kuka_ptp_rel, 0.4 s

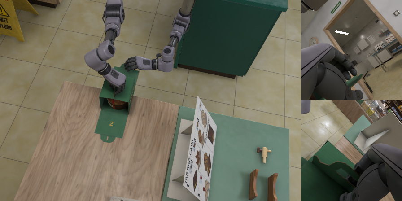R joints 68 -20 40 28 -95 -78, 663 40 157, 15 2 -99, -16 99 0, 13, tips 15 18 125, 20 47 124, 5 46 126, -11 47 122, -28 48 110. L joints -6 -6 111 76 -72 -73, 420 -1 3, 28 -72 -64, -23 60 -77, 30, tips 15 -24 125, 22 -69 126, 5 -69 125, -13 -69 122, -33 -70 109. Torso joints 399. Base. Camera 1381 408 1488, -47 -13 -87, -35 94 5

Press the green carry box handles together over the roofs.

R: PTP_REL {A1 -0.41, A2 0.01, A3 0.40, A4 -0.25, A5 -0.12, A6 -0.15}
R: GRIP(10.0)
L: PTP_REL {A1 0.14, A2 -0.13, A3 -0.08, A4 -0.14, A5 -0.05, A6 0.05}
L: GRIP(29.9)
